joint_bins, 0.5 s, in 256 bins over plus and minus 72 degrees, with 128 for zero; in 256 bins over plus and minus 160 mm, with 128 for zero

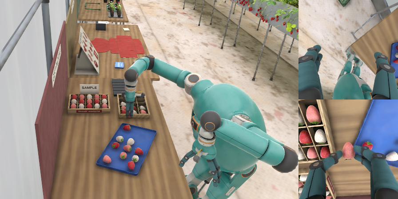R joints 96 82 -55 116 99 -96 -19, 455 -263 81, 0 0 -100, 23 97 0, 26, tips 0 -23 146, 12 20 147, -12 22 147. L joints 140 111 -87 111 -66 109 -21, 376 412 225, 0 -1 -100, 59 -81 0, 126, tips 0 75 145, 12 -74 147, -12 -74 147. Torso joints 395. Camera 905 1157 1027, -32 -81 -50, -94 32 8

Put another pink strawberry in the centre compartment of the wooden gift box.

107 172 132 135 139 146 104 24 128 128 128 128 128 128 128 128 128 128 128 128 128 128 128 128 255 128 128 128 128 128 128 128 128 128 128
